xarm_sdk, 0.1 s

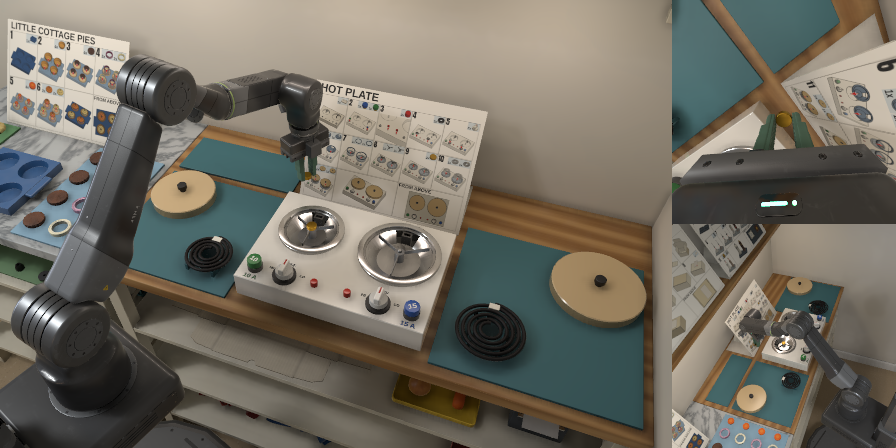R 711 4 105, 0 0 -100, 97 -23 0, 23. Base. Camera -97 -736 1019, 55 44 -71, 62 -78 -1
arm.set_servo_cartesian([711.2, 4.2, 104.9, 179.9, 0.0, 77.0])
arm.set_gripper_position(177)
base.move(0.0, 0.0, 0.0)

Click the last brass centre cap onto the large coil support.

arm.set_servo_cartesian([701.4, -48.9, 112.3, 180.0, 0.3, 76.9])
arm.set_gripper_position(0)
base.move(0.1, -0.1, 0.0)
